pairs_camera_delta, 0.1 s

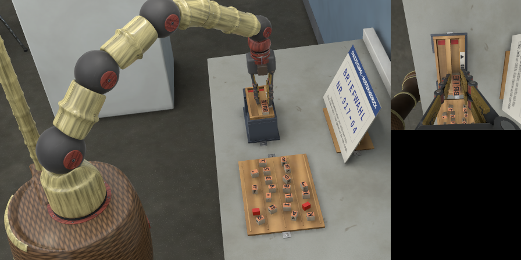R 236 -112 2040, 13 75 64, 99 -12 -6, 26. Camera 1385, -13 -75 -64

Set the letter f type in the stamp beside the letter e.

position x=-3 y=-7 z=-14 rotation rx=-0.3 ry=-1.1 rz=-0.9 grip=+1
